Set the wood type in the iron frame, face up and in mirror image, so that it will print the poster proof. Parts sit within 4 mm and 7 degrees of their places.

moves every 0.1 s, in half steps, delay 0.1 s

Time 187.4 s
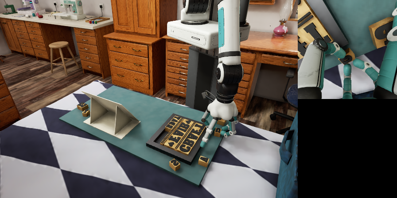C532 R564636405500600500590500457022t500482633i612463629m511516634r489516634l387464629e561486459

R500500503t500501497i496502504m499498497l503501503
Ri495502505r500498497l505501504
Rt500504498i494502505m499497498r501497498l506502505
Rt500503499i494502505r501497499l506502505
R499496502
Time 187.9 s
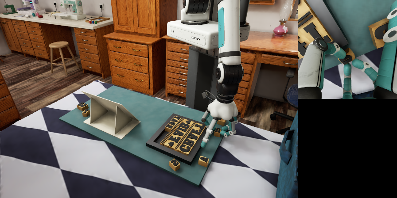C532 R564636405500600500590500457022t500481632i607465634m511516632r489516632l392465633e561486459

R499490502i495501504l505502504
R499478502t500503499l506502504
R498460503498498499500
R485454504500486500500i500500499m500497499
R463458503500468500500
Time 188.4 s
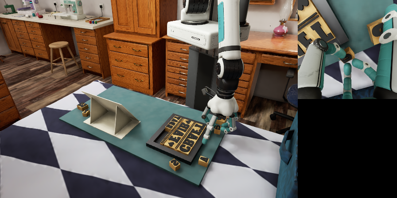C532 R563630405500600500591500458020t500481633i601467639m510515632r490515632l400468639e561483461

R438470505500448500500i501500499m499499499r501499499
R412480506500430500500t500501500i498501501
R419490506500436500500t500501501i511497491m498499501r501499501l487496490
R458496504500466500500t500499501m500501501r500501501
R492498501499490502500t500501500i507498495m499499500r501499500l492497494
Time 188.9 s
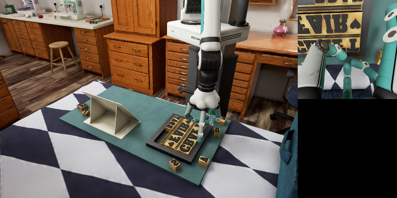C532 R545625406501600500600499505015t500485632i605466635m509513632r491513632l395466635e551478464

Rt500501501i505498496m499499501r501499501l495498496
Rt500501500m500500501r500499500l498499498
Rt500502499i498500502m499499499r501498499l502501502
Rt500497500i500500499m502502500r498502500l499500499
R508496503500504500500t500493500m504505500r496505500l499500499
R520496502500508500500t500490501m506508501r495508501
